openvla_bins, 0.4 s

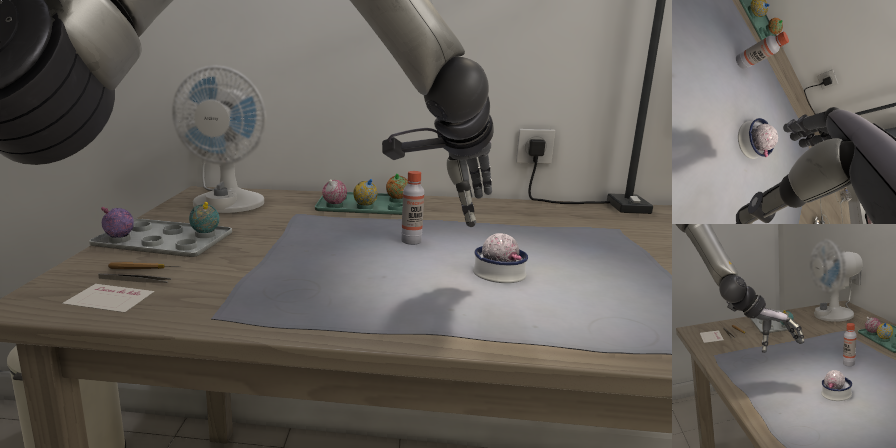R 185 -26 767, 25 90 35, 23 -41 89, 81, tips 13 -10 103, 18 89 104, 3 90 105, -11 90 102. Camera 355, 0 -95 -30

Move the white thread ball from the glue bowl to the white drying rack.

166 124 193 157 187 155 255 128 128 128 128 128 128 128 128 128 128 128 128
